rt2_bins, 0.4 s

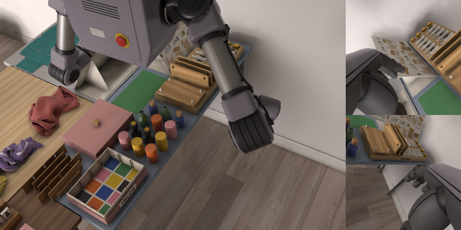R 179 -345 270, 0 0 -100, 79 62 0, 96, tips 15 -25 117, 27 118 117, 5 119 118, -17 118 114, -42 113 95. L 333 301 393, -6 7 -100, -99 13 7, 96, tips 15 12 123, 26 -105 124, 5 -106 125, -16 -106 122, -40 -102 103. Base. Camera -709 -645 1377, 54 40 -75, 50 -86 -9

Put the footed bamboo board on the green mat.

0 128 128 128 128 128 128 0 128 128 128 128 128 128 128 128 128 128 128 128 128 128 128 128 128 128 128 128 128 0 128 128 128 128 128 128 128 128 128 128 128 128 128 128 128 123 112 147
